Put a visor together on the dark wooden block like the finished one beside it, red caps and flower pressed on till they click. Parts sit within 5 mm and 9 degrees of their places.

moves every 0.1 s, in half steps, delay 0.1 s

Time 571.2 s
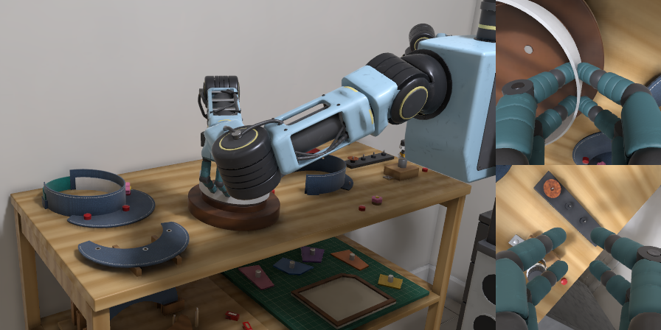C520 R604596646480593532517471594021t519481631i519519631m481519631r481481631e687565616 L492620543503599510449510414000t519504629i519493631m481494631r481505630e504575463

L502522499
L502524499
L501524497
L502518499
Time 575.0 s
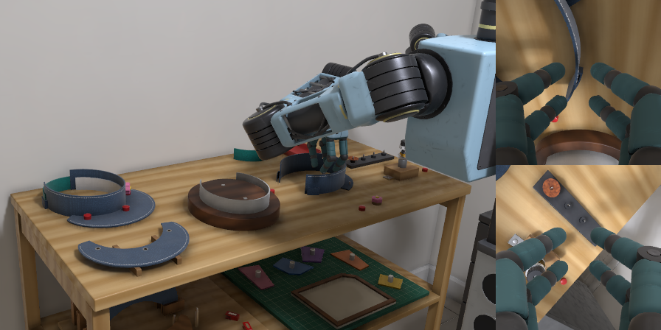C520 R604596647480593532517471594021t519481631i519519631m481519631r481481631e688565616 L556620593496600505547507412022t519519631i519480631m481481631r481519631e516580526

hold
hold
L501500497502498499500
hold
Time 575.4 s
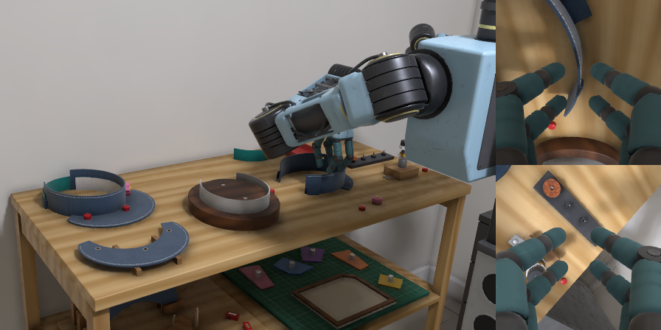C520 R604596647480593532517471594021t519481631i519519631m481519631r481481631e688565616 L559621595496600506550507414022t519519631i519480631m481481631r481519631e519581529

hold
hold
L497516499
L497532499
L497542499
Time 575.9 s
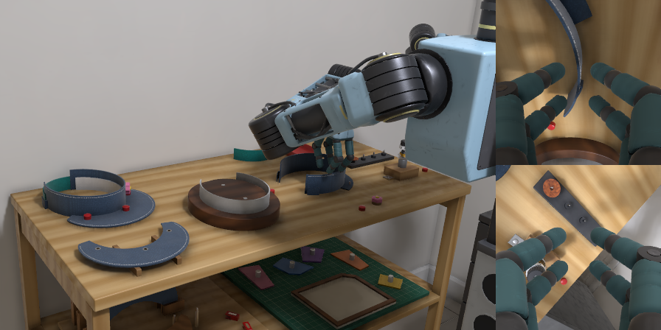C520 R604596647480593532517471594021t519481631i519519631m481519631r481481631e688565616 L559621595496600506551507414022t519519631i519480631m481481631r481519631e519581529

L499540498
L499528498
hold
hold
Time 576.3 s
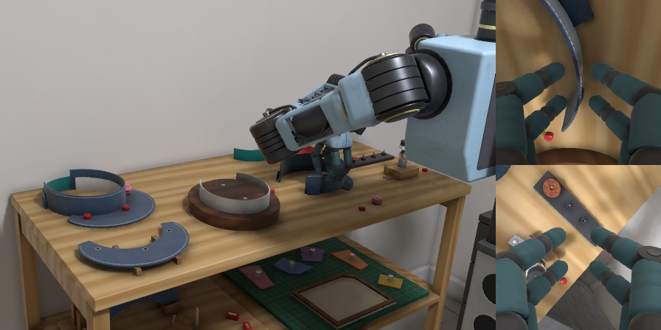C520 R604596647480593532517471594021t519481631i519519631m481519631r481481631e688565616 L559627595496600506551507414022t519519631i519480631m481481631r481519631e520583528

hold
hold
Lt500495500i500504500m500504500r500495500
hold
Lt500495500m500504500
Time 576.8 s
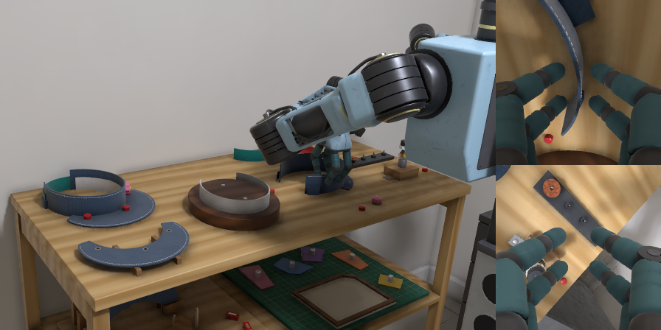C520 R604596647480593532517471594021t519481631i519519631m481519631r481481631e688565616 L559628595496600506551507414021t519518631i519481631m481481631r481518631e520584527

Lt500495500i500504501m500504500r500495500
Lt500495500i500504501m500504500r500495500
Lt500495500i500504500m500504500
Lt500495500i500505500m500504500r500495500
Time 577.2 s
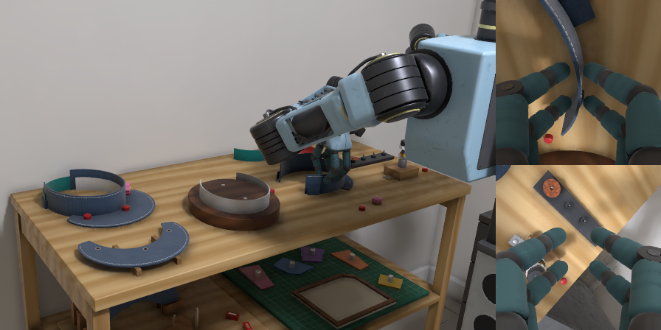C520 R604596647480593532517471594021t519481631i519519631m481519631r481481631e688565616 L559628595496600506551507414010t519511631i519485631m481486631r481512631e520584527

Lt500495500i500506500m500504500r500495500
Lt500496500m500504500r500495500
Lt500499500i500505500m500502500r500496500
Lt500493496i500509495m500509496r500492496
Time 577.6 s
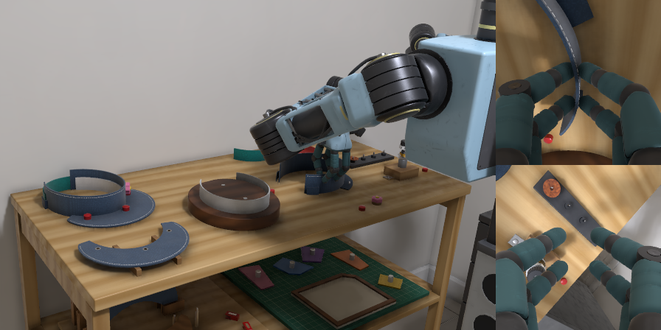C520 R604596647480593532517471594021t519481631i519519631m481519631r481481631e688565616 L559628595496600506551507414001t519507632i519490632m481489631r481507631e520584527

Lt500482489i500526484m500525485r500476485
Lt500473481i500538470m500537472r500464471
Lt500472480i500540467m500539468r500463468
L501496497t500473481m500538469r500464469
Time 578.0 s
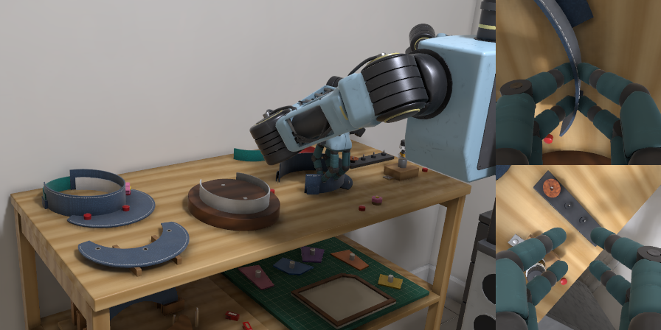C520 R604596647480593532517471594021t519481631i519519631m481519631r481481631e688565616 L559628595496600506551507414000t519504630i519492631m481492630r481504630e520584527

L501486497
L501468497
L499438496
L498414497e486458519
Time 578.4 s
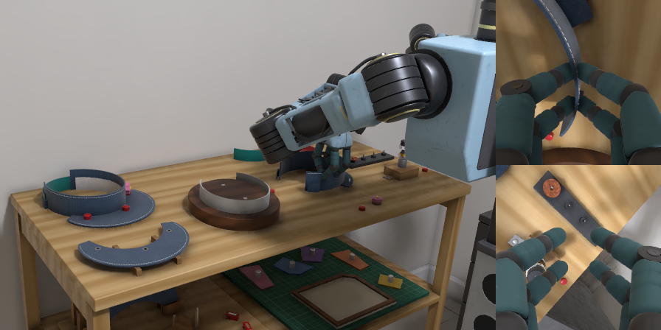C520 R604596647480593532517471594021t519481631i519519631m481519631r481481631e688565616 L559625595496600506551507414000t519504630i519492631m481492630r481504630e520583528

L501410497e480444520
L499424498e479440519
L501450497e484454513
Le493474507
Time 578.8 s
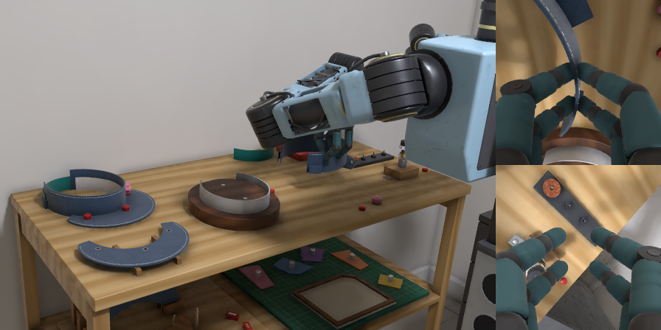C520 R604596647480593532517471594021t519481631i519519631m481519631r481481631e688565616 L559613595496600506551507414000t519504630i519492631m481492630r481504630e518576530

L501488497
hold
hold
hold
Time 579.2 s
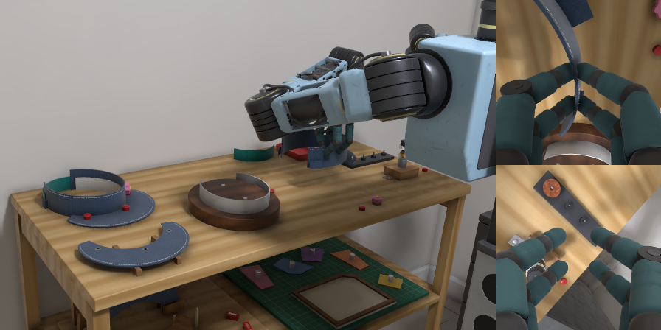C520 R604596647480593532517471594021t519481631i519519631m481519631r481481631e688564616 L559610595496600506551507414000t519504630i519492631m481492630r481504630e517573531

L480498487500514500500e480488484
L455498475500528500500t499474482e459474467
L416496455499552498500e437470436
L386494438499570498500e427470409
L364494426497584499500
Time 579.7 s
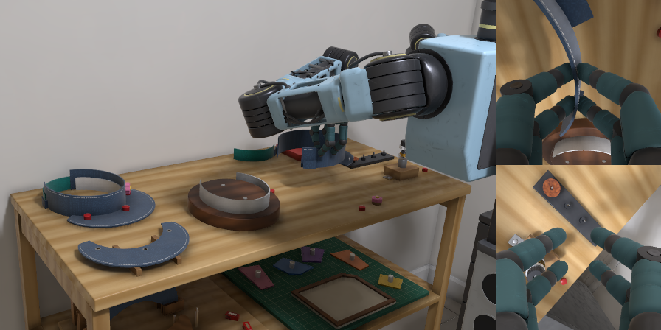C520 R604596647480593532517471594021t519481631i519519631m481519631r481481631e688565616 L553610592497600506540507409000t519504630i519492631m481492630r481504630e512570527

L353494421497590499500
L349494419497594499500
L347494419499596498500
L347494419500598500500
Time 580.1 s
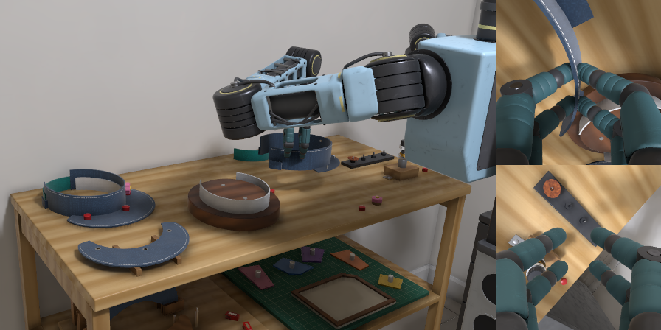C520 R604596647480593532517471594021t519481631i519519631m481519631r481481631e688565616 L531610581500600506494506400000t519504630i519492631m481492630r481504630e500566509

L346496417500598500500
L346496417502598499500
L347498419502596499500i500540466r500465470
L354500423504592499500
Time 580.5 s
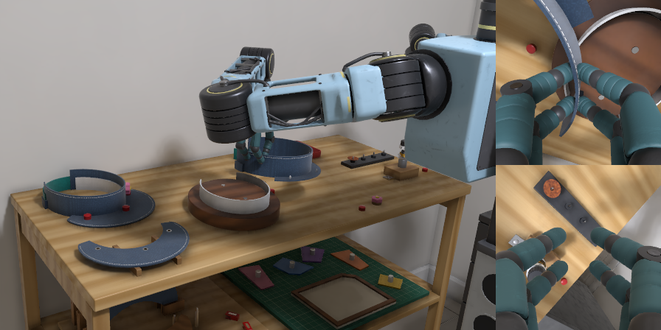C520 R604596646480593532517471594021t519481631i519519631m481519631r481481631e688565616 L507609569504600505445506417000t519504630i519492631m481492630r481504630e496562491

L366502430504584499500e500478445
L394506443503568501500
L424508457503548501500
L458508475501530502500
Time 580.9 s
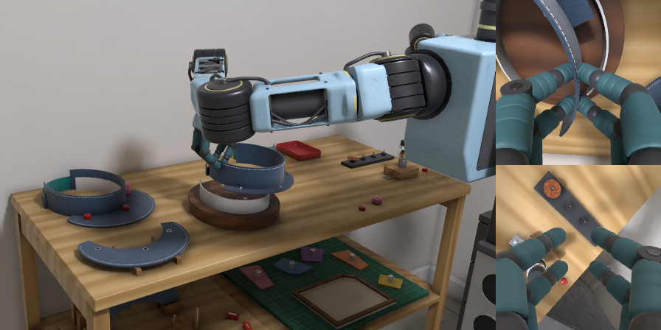C520 R604596646480593532517471594021t519481631i519519631m481519631r481481631e688565616 L485609559508600504414509450000t519504630i519492631m481492630r481504629e495559481

L480504487
hold
hold
hold
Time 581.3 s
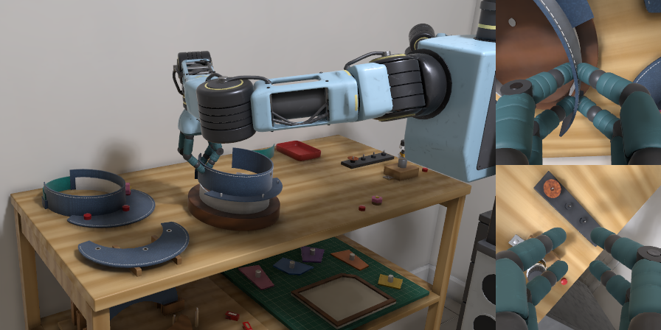C520 R604596646480593532517471594021t519481631i519519631m481519631r481481631e688565616 L480611556508600504408508462000t519504630i519492631m481492630r481504629e495558479

hold
Lt500475483m500538469r500465471
hold
hold
L503498501
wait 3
L502502499
L502506499502500499500
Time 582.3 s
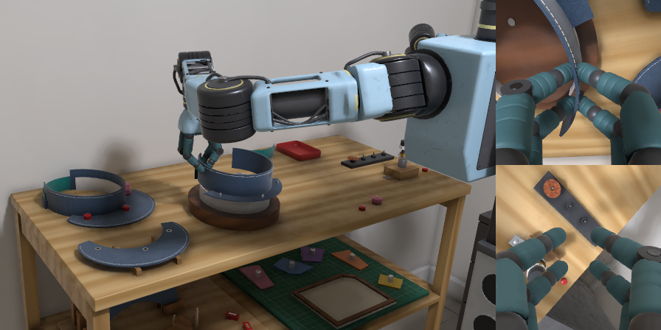C520 R604596646480593532517471594021t519481631i519519631m481519631r481481631e688565616 L480611556507600503408508462000t519504630i519492631m481492630r481504630e495558480

L503512498
L503516498
L502522499
L502526499
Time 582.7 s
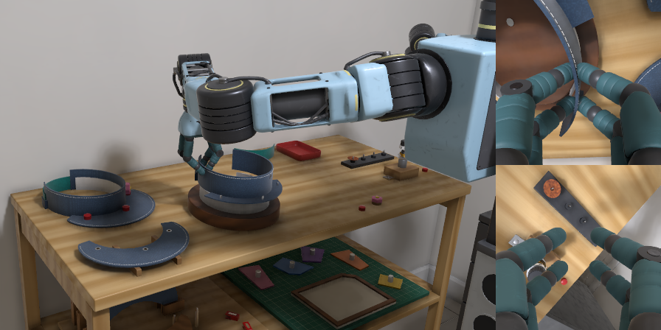C520 R604596646480593532517471594021t519481631i519519631m481519631r481481631e688565616 L480612556508600504408509462000t519504630i519492631m481492630r481504630e496559479

L502532499
L502534499i500540465
L502534499500498500500
L502530499
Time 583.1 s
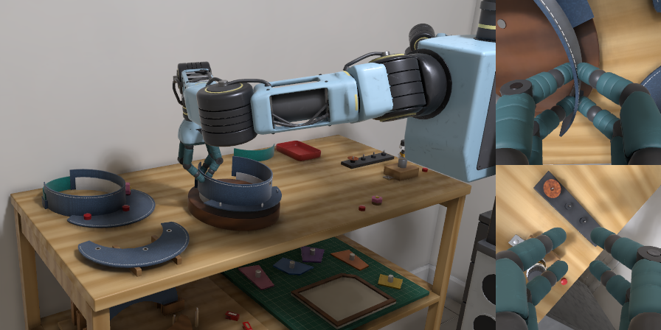C520 R604596646480593532517471594021t519481631i519519631m481519631r481481631e688565616 L480617556508600504408509462000t519504630i519492630m481492630r481504630e496560479

L502520499
hold
hold
hold
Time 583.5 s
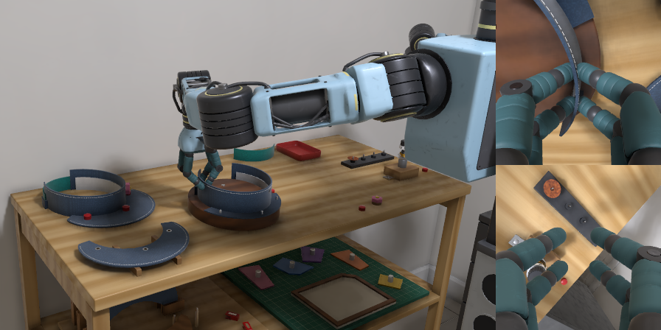C520 R604596646480593532517471594021t519481631i519519631m481519631r481481631e688565616 L480621556508600504408509461000t519504630i519492630m481492630r481504630e496561480

hold
hold
L501502497
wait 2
R518504510498500497500 Lt499481489i500533476m500531479r500472480
R536512522493502490500 Lt500493497i500513494m500512495r500489495
R564524544488502482500 Lt500501500i500499500m500499500r500501500
R591536563485504474500 Lt500503500i500497500m500497500r500503500
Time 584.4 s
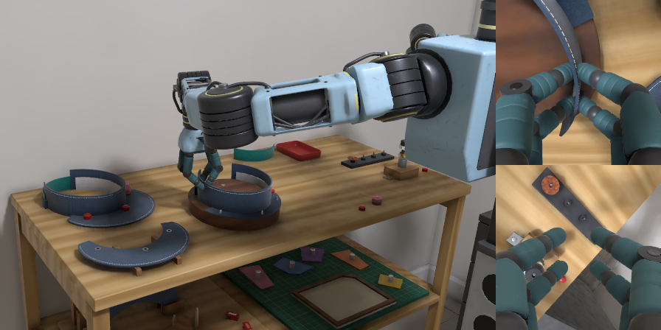C520 R606597648482593531516472595021t519481631i519519631m481519631r481481631e688564616 L480621556508600504408509461000t519505630i519492631m481492630r481504630e496561480

R611544575482504469500 Lt500505500i500495500m500495500r500505500
R622546581480504465500 L501498497t500519500i500483500m500482500r500519500
R625548586479504464500 L502476499t500523500i500479499m500478500r500524500
R628548586479504464500 L507452503502496503500t500517501i500485500m500486501r500518501
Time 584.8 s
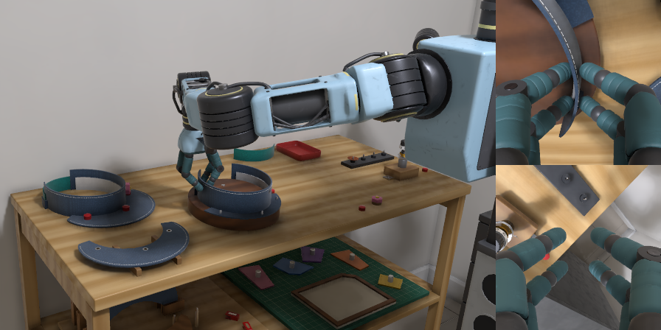C520 R621603658496597522514479597021t519481631i519519631m481519631r481481631e692563615 L480621556508600504408509461010t519511630i519486631m481485631r481510630e496561480

R628548586479504464500 L526440519512478514500i500494500m500495500
R629550585480504463500 L550440537523460528500
R629550585480504463500 L570454550533446536500m500501500
R628550583480504463500 L575468553540442536500
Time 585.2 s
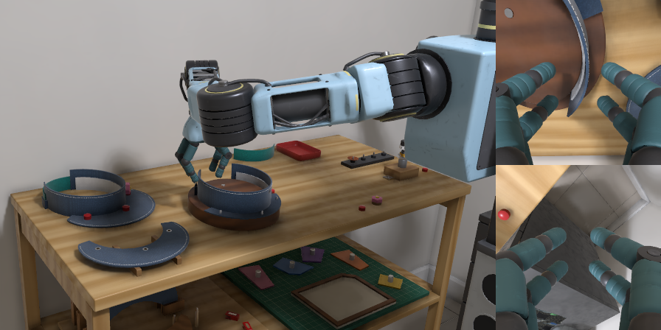C520 R641611672515598510513488598021t519481631i519519631m481519631r481481631e690563615 L482614558501600509412505453041t519528631i519472631m481472631r481528631e496559478

R619548580482504464500 L567480547537450528500
R609544572483504466500 L550486537532462520500
R587532556489502472500 L530492521521476510500
R564522539493500478500 L515496509
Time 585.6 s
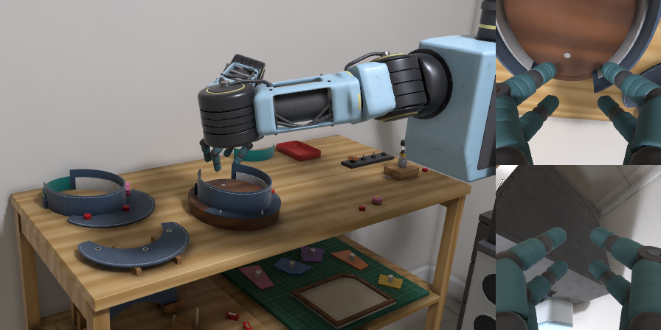C520 R661619684533594498514498599021t519481631i519519631m481519631r481481631e681565619 L492609566479594525427502431040t519529631i519472631m481472631r481528631e496560476

R539510523
R519504511500500493500 L503498498
hold
hold
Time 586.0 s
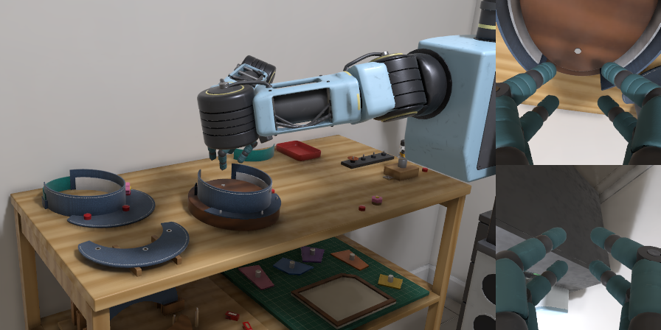C520 R670622689541591494515500599021t519481631i519519631m481519631r481481631e674565621 L494609568476593529431504428040t519529631i519472631m481472631r481528631e496560476

hold
hold
B500501501
B500506510
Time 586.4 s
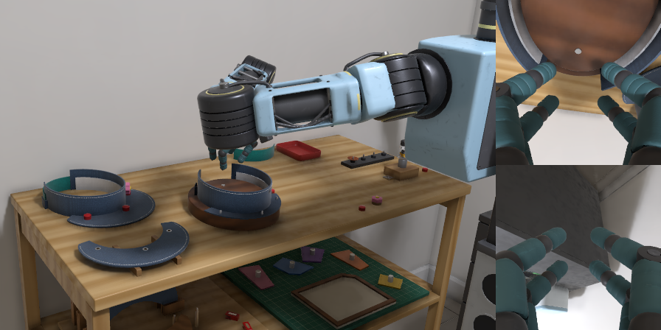C520 R670622690542591494515500599021t519481631i519519631m481519631r481481631e673565621 L494609568476593529431504428040t519529631i519472631m481472631r481528631e496560476

B500515526
B500525543
B499533556
B499537564
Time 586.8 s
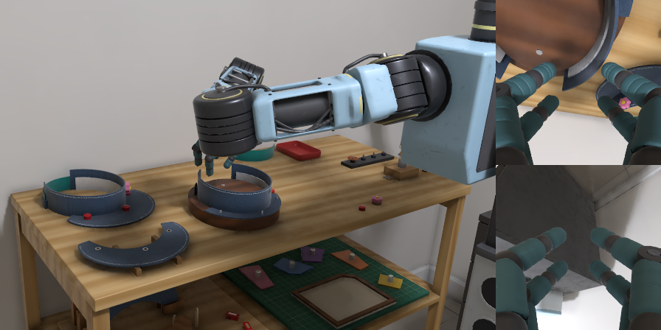C520 R648622689542591498506500600021t519481631i519519631m481519631r481481631e661565621 L484609552473593526438504422040t519528631i519472631m481472631r481528631e494560464

B498537564
B499533558
B499527546
B500517530
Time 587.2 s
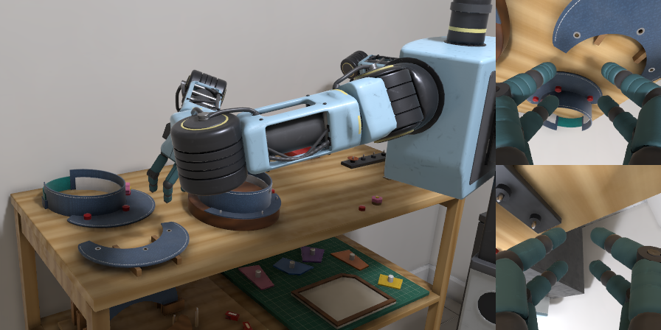C520 R602621680542590506488499599021t519481631i519519631m481519631r481481631e628565617 L466609516469593521453505412040t519528631i519472631m481472631r481528631e493560432

B500508514
B502507513
B505514527
B508524545
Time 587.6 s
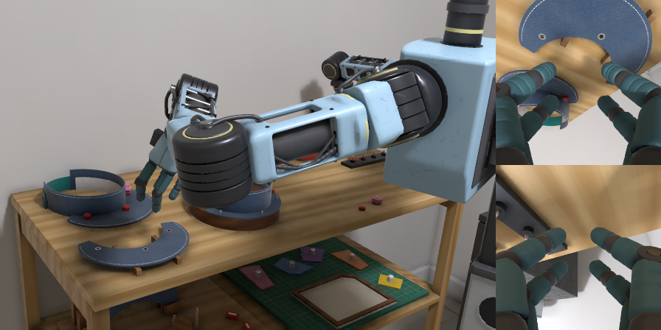C520 R589622678541591508482500598021t519481631i519519631m481519631r481481631e616565614 L463608506468593519458504409040t519528631i519472631m481472631r481528631e493560421

B509532558
B510537564
B510536563
R507498500500500500500 B509531555
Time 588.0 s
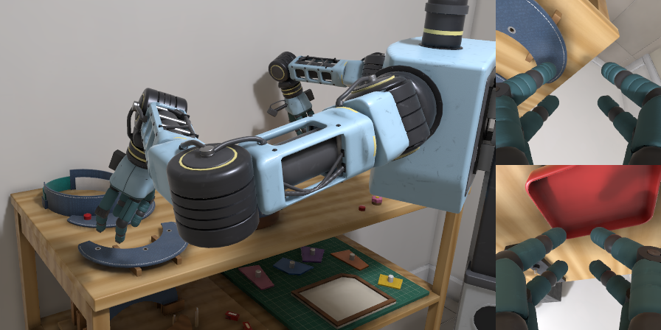C520 R545622663540590515466500594021t519481631i519519631m481519631r481481631e586565606 L450609472465593514474505403040t519528631i519472631m481472631r481528631e496560396

R509502503 B507524542
L506496506 B504514525
hold
hold
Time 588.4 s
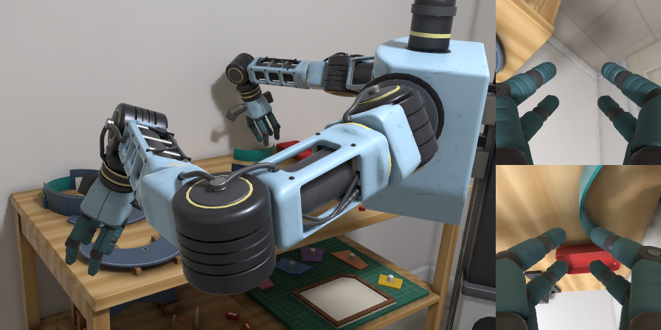C520 R520621649538590519456500590021t519481631i519519631m481519631r481481631e563565596 L445609449464593510485505401040t519528631i519472631m481472631r481528631e500560376

hold
hold
hold
hold
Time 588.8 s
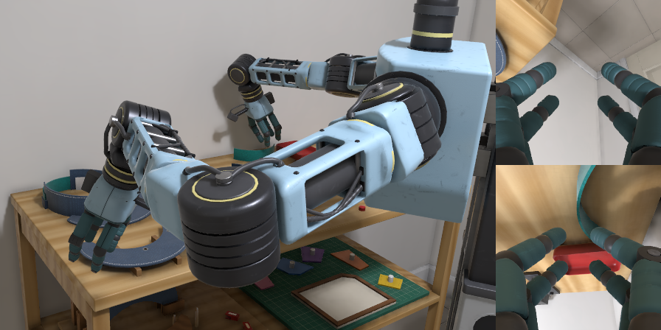C520 R521622651538591519456500590021t519481631i519519631m481519631r481481631e563565596 L446609451464593510485504401040t519528631i519472631m481472631r481528631e500560376

hold
hold
R499518498
R493534497500498500500
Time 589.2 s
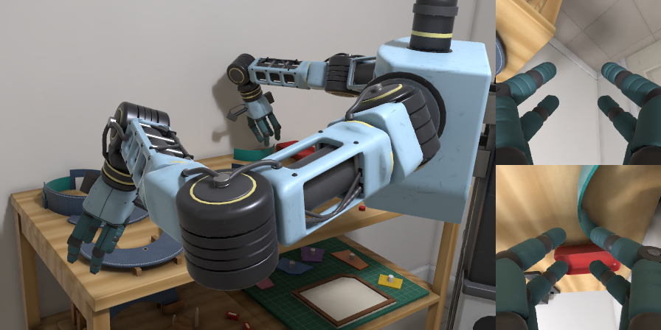C520 R521622651538591519456500590021t519481631i519519631m481519631r481481631e563565596 L446609451464593510485504401040t519528631i519472631m481472631r481528631e500560376

R492544495
R496544498
R501530497
hold
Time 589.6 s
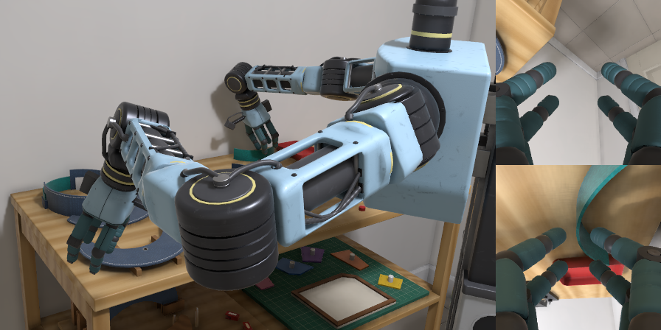C520 R520629651538590519455500589021t519481631i519519631m481519631r481481631e560567595 L446609451464593510485504401040t519528631i519472631m481472631r481528631e500560376

R503506498
hold
hold
hold
Rt500505500i500495500m500495500r500505500
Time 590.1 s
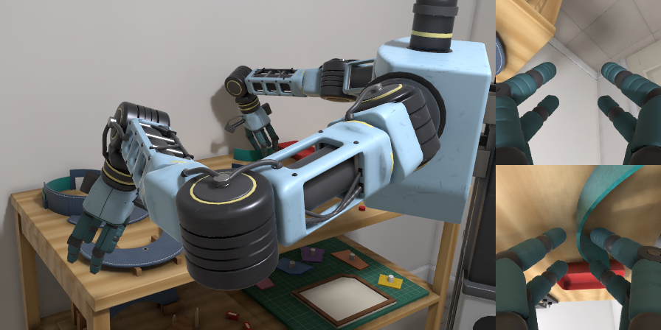C520 R520630650538590519455500589021t519481631i519519631m481519631r481481631e559568594 L446609451464593510485504401040t519528631i519472631m481472631r481528631e500560376

hold
Rt500506500i500495500m500495500r500505500
Rt500506500i500495500m500495500r500505500
Rt500506500i500495500m500495500r500505500
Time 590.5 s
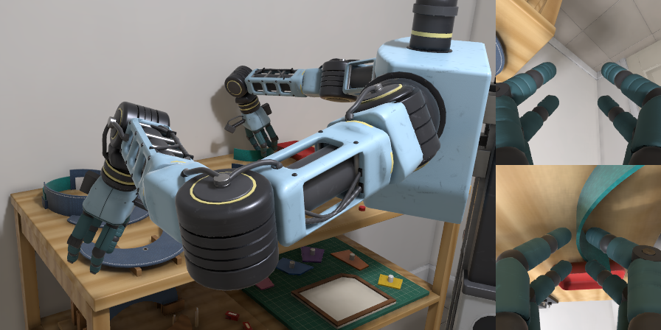C520 R520630650538590519455500589011t519487631i519514631m481514631r481486631e560568594 L446609451464593510485504401040t519528631i519472631m481472631r481528631e500560376

Rt500506500i500495500m500495500r500505500
Rt500506500i500495500m500495500r500505500
Ri500495500m500495500r500505500
Rt500501500i500499500m500495500r500505500
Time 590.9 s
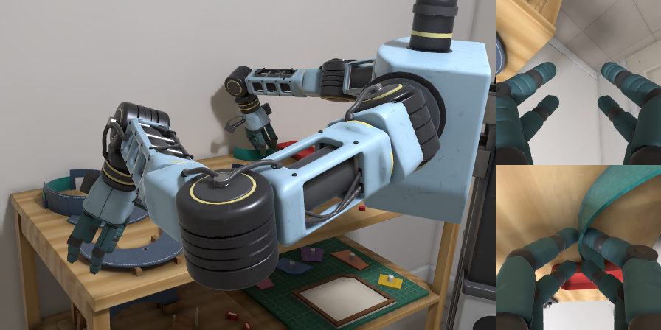C520 R520630650538590519455500589000t519493632i519510631m481509631r481491631e560568594 L446609451464593510485504401040t519528631i519472631m481472631r481528631e500560376

Rt500507496i500490495m500492496r500508496
Rt500518489i500474484m500476485r500523485
Rt500527481i500462470m500464471r500535471
R502496499t500528480i500460467m500462468r500537468
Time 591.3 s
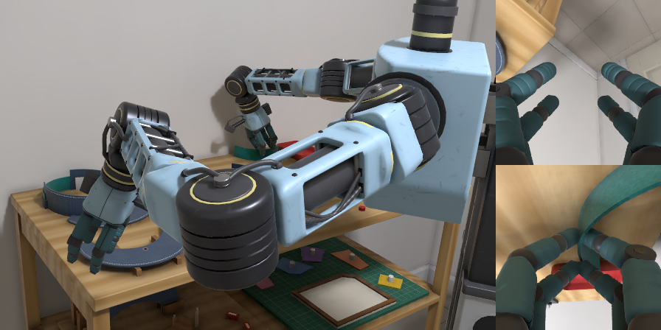C520 R520630651538590519455500589000t519495630i519508631m481506630r481495630e560568594 L446609451464593510485504401040t519528631i519472631m481472631r481528631e500560376

R502486499t500527481m500463468r500536469
R503472498
R502450496
R502434496
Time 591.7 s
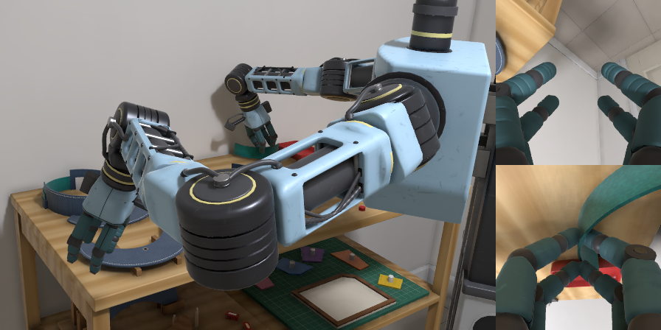C520 R520628651538590519455500589000t519496630i519508631m481505630r481496629e560567594 L446609451464593510485504401040t519528631i519472631m481472631r481528631e500560376

R502430496
R503438498
R503458498
hold
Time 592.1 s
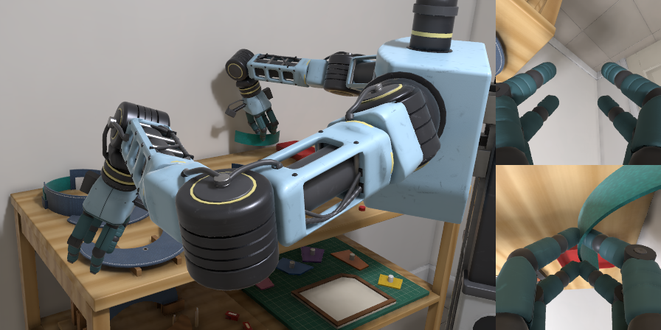C520 R520618650538591519455500589000t519496630i519508631m481505630r481496629e563564596 L446609451464593510485504401040t519528631i519472631m481472631r481528631e500560376

hold
hold
hold
R496498491493490500500
R491496479486476500500
